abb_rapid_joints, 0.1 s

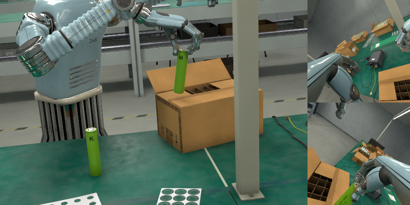R joints 73 57 -33 103 81 -66 14, 589 -32 312, -1 13 -99, 70 71 8, 26, tips 16 70 127, 25 112 127, 6 113 128, -11 107 123, -28 109 106. L joints 89 84 -31 124 81 -97 60, 491 197 425, 0 0 -100, -100 0 0, 108, tips 16 -23 126, 25 -155 127, 6 -155 127, -11 -156 122, -28 -156 103. Torso joints 317. Camera 1466 -1260 631, -60 74 -30, 79 61 -7
T_ROB_R: MoveAbsJ [72.7,56.6,-33.1,103.4,81.0,-65.5,14.5], vmax, fine, tool0;
T_ROB_R: g_MoveTo 26.3;
T_ROB_R: Set_thumb [15.8,69.6,127.0];
T_ROB_R: Set_index [25.0,112.2,127.4];
T_ROB_R: Set_middle [6.4,112.5,127.7];
T_ROB_R: Set_ring [-11.1,106.6,122.5];
T_ROB_R: Set_little [-27.6,109.0,106.2];
T_ROB_L: MoveAbsJ [89.4,83.7,-31.1,124.1,81.4,-96.6,60.3], vmax, fine, tool0;
T_ROB_L: g_MoveTo 108.0;
T_ROB_L: Set_thumb [16.1,-22.9,126.4];
T_ROB_L: Set_index [24.9,-155.2,127.3];
T_ROB_L: Set_middle [6.5,-155.1,127.3];
T_ROB_L: Set_ring [-11.3,-155.9,122.4];
T_ROB_L: Set_little [-27.9,-155.7,103.1];
Set_torso [317.1];

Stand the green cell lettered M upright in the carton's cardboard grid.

T_ROB_R: MoveAbsJ [76.3,49.4,-35.1,97.2,84.0,-65.9,8.0], vmax, fine, tool0;
T_ROB_R: g_MoveTo 11.3;
T_ROB_R: Set_thumb [16.7,80.1,125.1];
T_ROB_R: Set_index [24.1,104.9,126.4];
T_ROB_R: Set_middle [6.4,106.7,126.6];
T_ROB_R: Set_ring [-11.2,106.5,122.5];
T_ROB_R: Set_little [-27.5,108.9,106.2];
T_ROB_L: MoveAbsJ [89.3,83.8,-31.1,124.1,81.5,-96.5,60.3], vmax, fine, tool0;
